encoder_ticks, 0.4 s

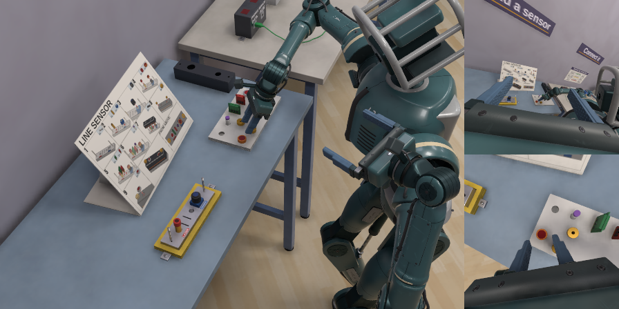R joints 73 74 -87 133 -124 68 58, 407 -265 79, 43 5 -90, 12 -99 0, 43. L joints 49 62 41 128 -57 86 31, 238 267 531, 59 -80 -7, -78 -59 20, 110. Torso joints 440. Base. Camera 493 1111 1388, -1 -69 -72, -100 8 -6
2880,2892,1055,3558,638,2826,2704,43,2608,2750,2513,3510,1403,3024,2398,110,440,0,0,2048

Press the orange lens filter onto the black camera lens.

2849,2865,1041,3523,598,2799,2713,43,2608,2750,2514,3510,1403,3024,2399,110,440,0,0,2048
